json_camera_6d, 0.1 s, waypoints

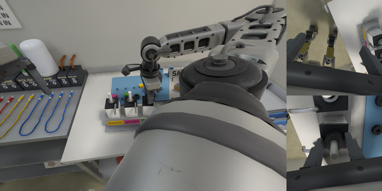R 23 6 509, 0 70 71, -23 -69 68, 42. L -272 24 257, 0 70 72, 49 -62 61, 110. Base. Head -61 46. Camera 535, 0 -70 -72
{"right": {"position": [0.023, 0.006, 0.509], "rotation": [-0.972, 0.168, -0.164, -0.235, -0.694, 0.680], "gripper": 0.042}, "left": {"position": [-0.272, 0.024, 0.257], "rotation": [-0.872, -0.351, 0.341, 0.490, -0.625, 0.608], "gripper": 0.110}, "base": [0.000, 0.000, 0.000], "head": [-1.057, 0.798]}

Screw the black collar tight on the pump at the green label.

{"right": {"position": [0.023, 0.006, 0.509], "rotation": [-0.972, 0.168, -0.164, -0.235, -0.694, 0.680], "gripper": 0.027}, "left": {"position": [-0.272, 0.024, 0.257], "rotation": [-0.872, -0.351, 0.342, 0.490, -0.625, 0.608], "gripper": 0.110}, "base": [0.000, 0.000, 0.000], "head": [-1.045, 0.795]}
